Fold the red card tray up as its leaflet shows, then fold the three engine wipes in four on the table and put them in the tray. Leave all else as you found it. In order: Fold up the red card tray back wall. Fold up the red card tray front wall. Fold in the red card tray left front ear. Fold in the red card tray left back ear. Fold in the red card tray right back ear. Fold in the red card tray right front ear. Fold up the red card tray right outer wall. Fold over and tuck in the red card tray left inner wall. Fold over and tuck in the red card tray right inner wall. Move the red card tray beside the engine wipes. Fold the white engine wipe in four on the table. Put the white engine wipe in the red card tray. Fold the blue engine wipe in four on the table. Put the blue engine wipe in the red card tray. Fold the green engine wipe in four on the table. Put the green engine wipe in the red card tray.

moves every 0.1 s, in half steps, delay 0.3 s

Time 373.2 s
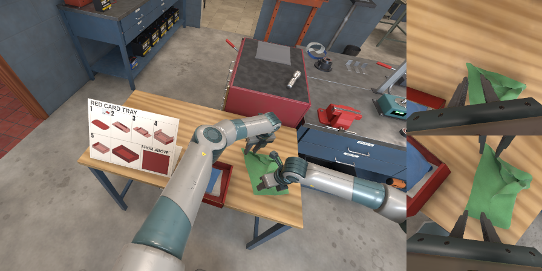C551 R583706345497598518598500517037e654622287 L577706394499599512599499514037e509618338

hold
hold
hold
L498496499
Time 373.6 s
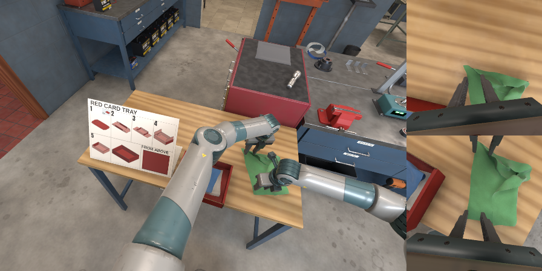C551 R582707346499598519600500507037e652624288 L577708395499599514600500507037e510619338

hold
R499506497500500500497 L498506495500500500496
R499522497500500500497 L498520486
R499532497 L499532484
R498532499 L499532488
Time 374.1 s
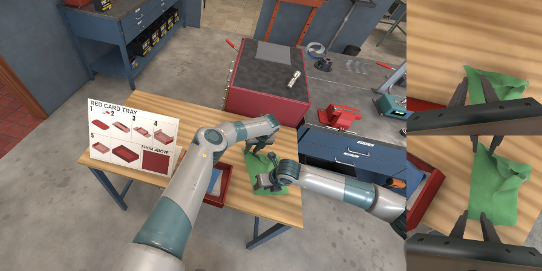C551 R582708346499598520600500507034e652624288 L577708395499599514600500507033e510619337

R498524499 L499526493
R499518497 L498518495
R499512497
L497504496
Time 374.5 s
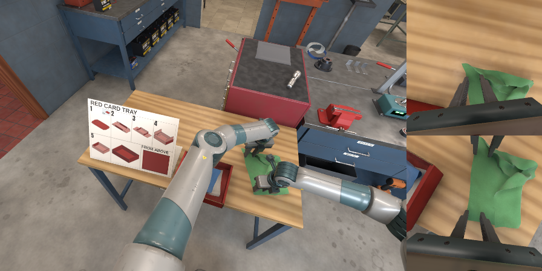C551 R581713346499598519600500507034e651627287 L577713393499599514600500507033e510623337

hold
hold
R498502499500500500493 L499504497500500500494
hold
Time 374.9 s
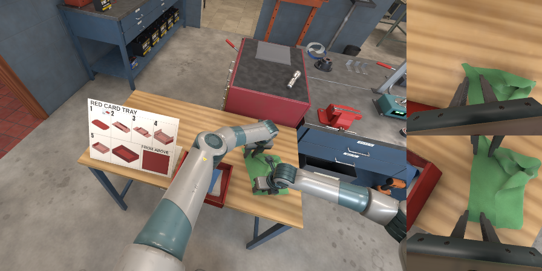C551 R581714345499598520600500507034e651628287 L577714393499599514600500507033e511623337

hold
hold
R499502497500500500491 L497504496501500498491
hold
hold
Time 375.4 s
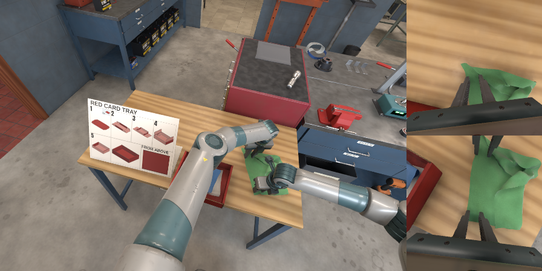C551 R581714345499598520600500507027e651628287 L577714393499599514600500507027e511623336

hold
hold
R501502498498500499492 L499504497500500500493
hold
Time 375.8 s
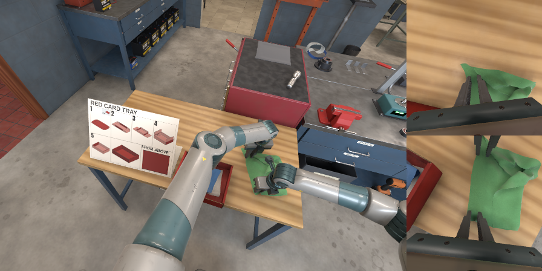C551 R581714345499598520600500507018e651628287 L577714393499599514600500507018e510623337

hold
hold
R499502497500500500494 L499504497500500500494
R499502497500500500494 L499504497500500500494
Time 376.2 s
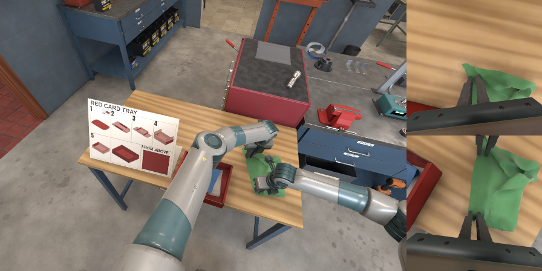C551 R581714346499598519600500508012e651628287 L577714393499599514600500507011e510623337

R499502497500500500495
R501502498500500500495
hold
hold
hold
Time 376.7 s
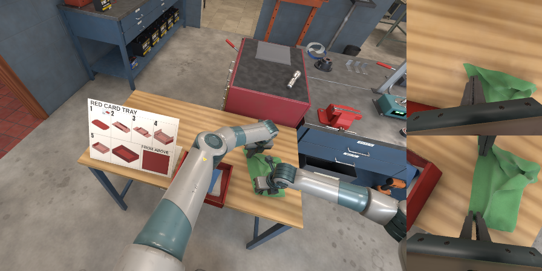C551 R581714345499598519600500508009e651628287 L577714393499599514600500507001e511623337

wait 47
L506494492509500500500
L517486483520500500500
L529486472526500501500e497474505
L535490463528500502500
L531502468520500500500
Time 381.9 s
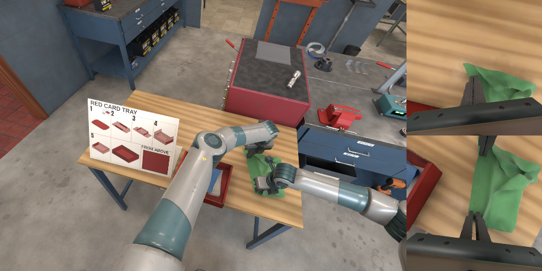C551 R581714346499598519600500508009e651628287 L578714392499598518600500507001e509622337

L519508483
L509510509
L505506531
L503502546
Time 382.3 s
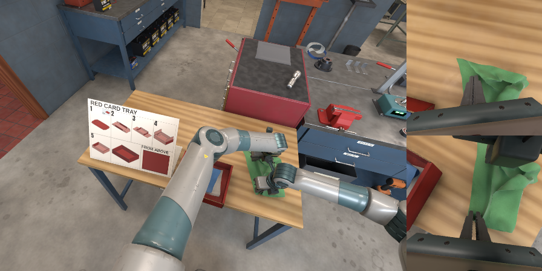C551 R581714345499598519600500508009e651628287 L584713388498595531600500507001e510619337

L502502552
R499502497 L501502554
L502502552
L502502552
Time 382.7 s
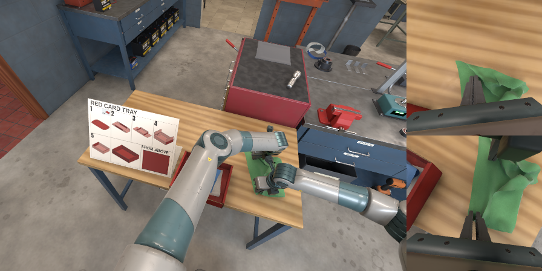C551 R581714346499598520600500508009e651628287 L585714394498595530600499507001e515621335

L499500548502500501519
L494490531
L485478508500500500532
L475470482494500499500
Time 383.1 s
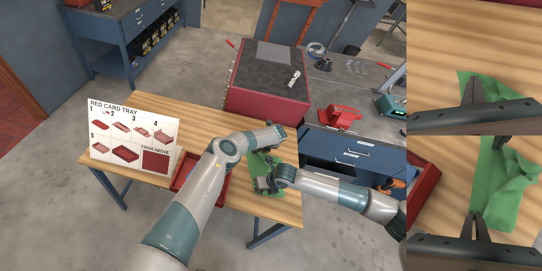C551 R581714346499598520600500508009e651628287 L586714403498595530600500507020e523625331

L469468463487500499500
L475476464487500499500
hold
hold
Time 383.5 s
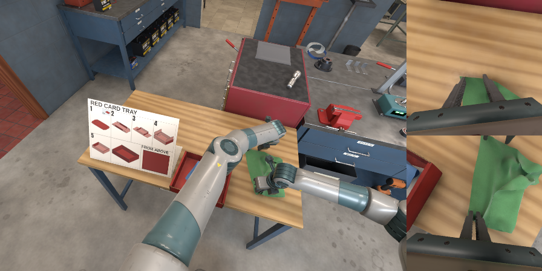C551 R581714346499598519600500508009e651628287 L583710402498596527600500507052e518622334

hold
L497498496
hold
hold
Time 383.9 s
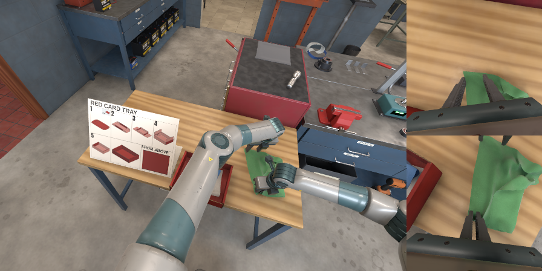C551 R581714346499598519600500508009e651628287 L582709400498597524600500507052e515621335

R501502498500502500510
R504500497500502500521
R507500499
R510500498500500500510
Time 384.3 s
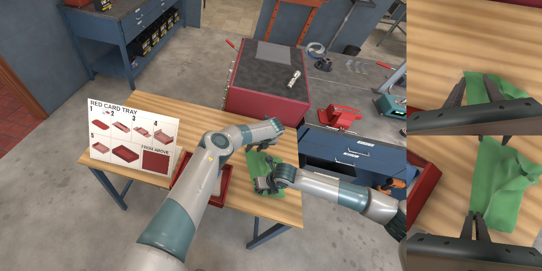C551 R581714346499598519600500507019e651628287 L581709399498597524600500507052e515621335

R509500500
R509498500500500500509
R507492499
R507484499500500500504
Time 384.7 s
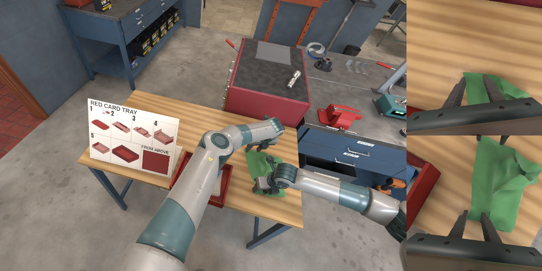C551 R583714346499598519600500507039e652628287 L581709400498597524600500507052e515621335

R505474498
R504468500
R503476499
R501486498
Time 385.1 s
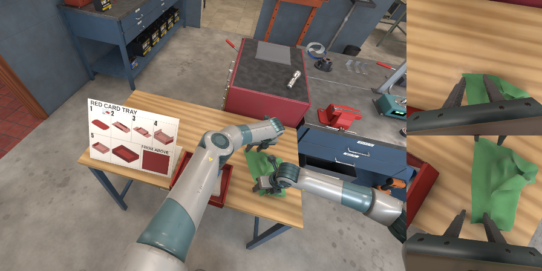C551 R584712346499598519600500507052e653627286 L582709400498597524600500507052e515621335

hold
hold
hold
R516496494500494500500e512494493 L495502491496496498500
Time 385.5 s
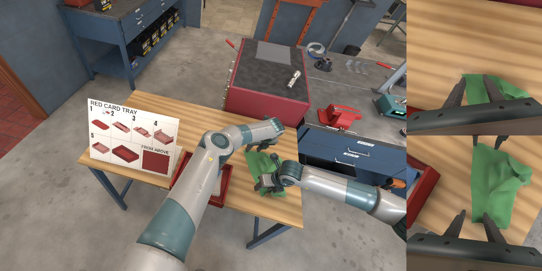C551 R585710346498598519600500507052e654625286 L581709400498597524600500507052e515621335

R533498491500488500500e526488483 L493508486492492498500
R538504489500486500500 L492516485489490499500
R531512490500488500500 L495520487489492499500
R517520492500492500500 L495522491
R506524496 L496518494
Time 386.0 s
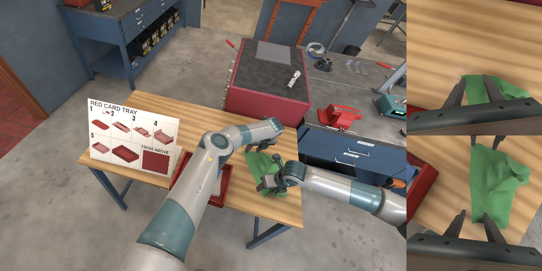C551 R589709345497598519599500512052e658623284 L581710398498598520599500511052e516622335

R500520500 L498514495
R498516499 L497510496
hold
hold
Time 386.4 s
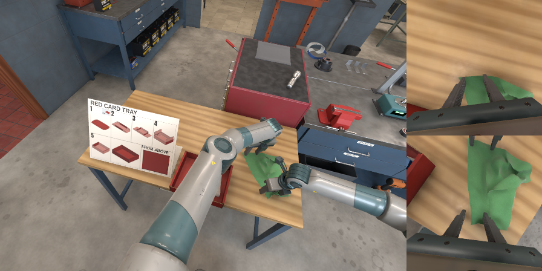C551 R591713344497598519599500516052e659625282 L581714398498598517599500513052e518625333

hold
R497486501
R498468504
R498446510
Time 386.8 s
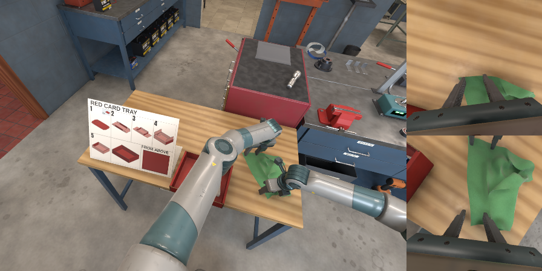C551 R591714344497598519599500516052e659626282 L581714398498598517599500513052e518625333

R497434516
R495430520
R493434519
R496452514
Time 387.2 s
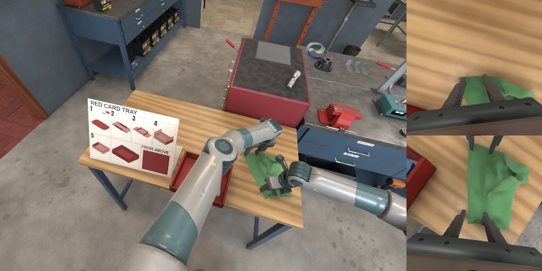C551 R591707346497598519599500516052e659622283 L581714398498598517599500513052e518625333

hold
hold
R498496499
hold
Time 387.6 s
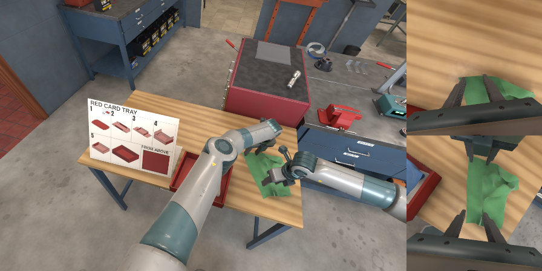C551 R591699348497598519599500516052e659617284 L581714398498598517599500513052e518625333

hold
R505512485501496498500 L497496496
R512526470501492498500 L495490496
R515544463500490500500 L494488490498498499500e496488503
R514550467500488500500 L490486484498496499500
R507552477e505526489 L490492484498494499500
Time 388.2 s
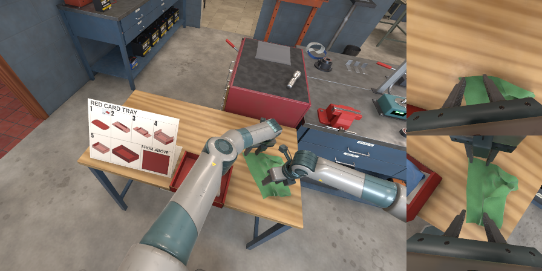C551 R591699347497598519599500517052e660618283 L581714397498598517599500513052e518625333

R503548488 L491500487498494499500
R499540497 L493506492
R498534499 L494508495
R498522499 L497506496
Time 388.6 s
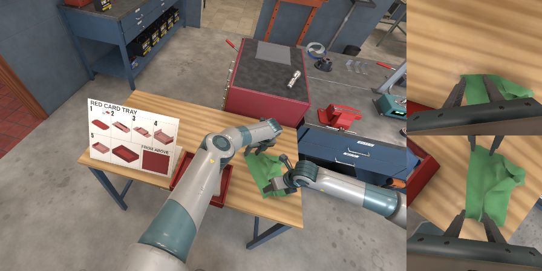C551 R593708342496598519597500523052e662622280 L580713396498599516599500515052e515622335

R498514499 L497504496
L497504496
hold
R498502499
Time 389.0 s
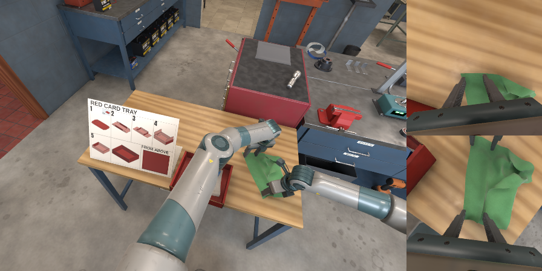C551 R593714343496598519597500523052e661625280 L579714395498599516599500516052e515623335

hold
hold
R498502499500500500490 L497504496498500499492
R498502499500500500490
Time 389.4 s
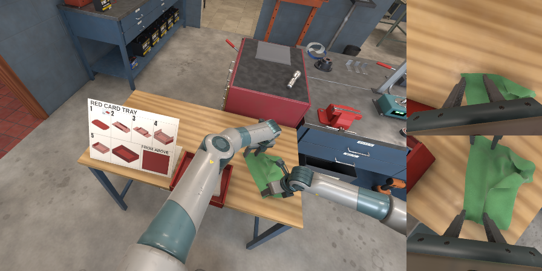C551 R593714342496598519597500523052e661625280 L579714395498599516599500516052e516623335

L497502496
hold
R497500496499500502492 L497502496500502500490
hold
hold
